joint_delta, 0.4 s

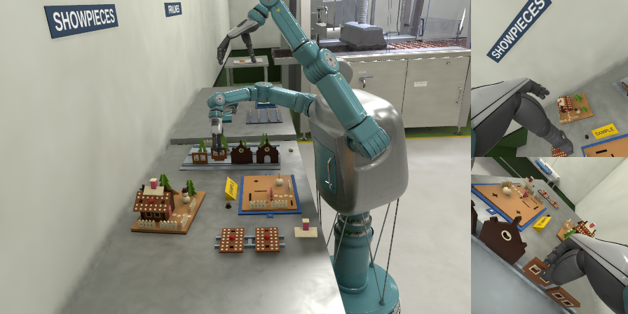R joints 115 59 -99 88 123 -65 -49, 551 -272 96, 0 0 -100, 31 95 0, 3, tips 15 37 124, 21 55 126, 4 56 125. L joints 160 -20 -47 6 54 -109 25, 496 9 525, 6 0 -100, -100 0 -6, 96, tips 15 12 123, 21 -106 124, 4 -106 125. Torso joints 204. Base. Camera 747 1290 711, -16 -91 -39, -98 20 -6

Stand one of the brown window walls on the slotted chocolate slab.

R497500504516503509515497t502513496i499492497m501496499 L500500500499500500500500 B500500500
